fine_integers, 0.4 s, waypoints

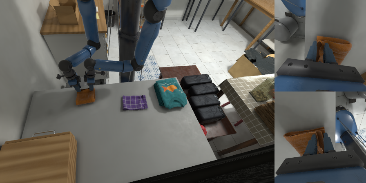R 380 -175 41, -2 14 -99, -82 -57 -7, 23. L 327 -99 42, 13 -6 -99, 80 59 7, 24. Base. Camera 810 394 900, -57 -15 -81, -39 92 10
37968,-17490,4144,-26802,13937,1256,2347,32734,-9935,4244,13615,26744,91,2358,0,0,0

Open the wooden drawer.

37877,-17565,6493,-26937,14014,1256,2647,32752,-9926,6585,13646,26824,-73,2658,10,-12,-3
